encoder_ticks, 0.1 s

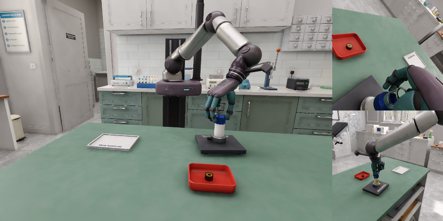R joints -49 55 -30 71 -15 61 101, 608 209 955, 0 0 -100, 45 -89 0, 44, tips 15 17 124, 24 76 125, 6 77 125, -10 40 63, -22 40 57. Torso joints 718. Camera 1222 89 1131, -96 -11 -25, -11 99 1
1493,2674,1709,2859,1882,2738,3197,44,15,17,124,24,76,125,6,77,125,-10,40,63,-22,40,57,718

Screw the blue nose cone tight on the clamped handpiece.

1513,2574,1761,3030,1752,2450,2992,44,15,17,124,24,76,125,6,76,125,-10,40,65,-22,40,58,718
